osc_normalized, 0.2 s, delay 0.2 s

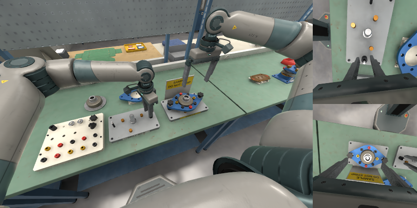R 500 -379 195, 0 0 -100, 0 100 0, 128. L 494 -106 50, 0 0 -100, 97 25 0, 40. Base. Camera 130 -29 529, 63 -22 -74, -33 -95 0

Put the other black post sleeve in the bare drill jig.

[0.000, 0.003, 0.001, 0.000, 0.000, 0.000, -1.00, 0.050, 0.276, 0.047, 0.000, 0.000, 0.000, 0.38, 0.000, 0.000, 0.000]
